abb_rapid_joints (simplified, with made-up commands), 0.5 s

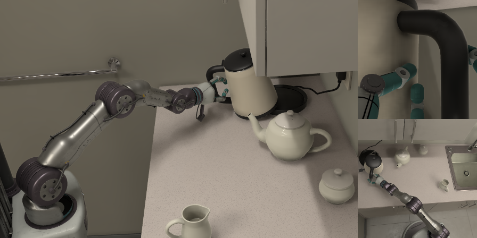R joints -26 58 67 -21 -60, 686 303 91, 88 42 -23, -27 83 48, 40, tips 0 -8 123, 43 25 123, -19 11 123. Torso joints 577. Camera 206 -1058 913, 19 82 -54, 96 -28 -9
MoveAbsJ [-25.7,58.1,66.8,-21.5,-60.0], v10, fine, tool0;
g_MoveTo 40.0;
Set_thumb [0.0,-8.4,123.1];
Set_index [43.0,24.8,123.3];
Set_middle [-19.1,11.0,123.1];
Set_torso [577.2];

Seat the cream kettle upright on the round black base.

MoveAbsJ [-23.4,52.5,79.3,-27.2,-52.1], v100, fine, tool0;
g_MoveTo 33.7;
Set_thumb [0.0,-7.8,123.4];
Set_index [33.7,19.5,122.8];
Set_middle [-19.4,10.8,123.0];
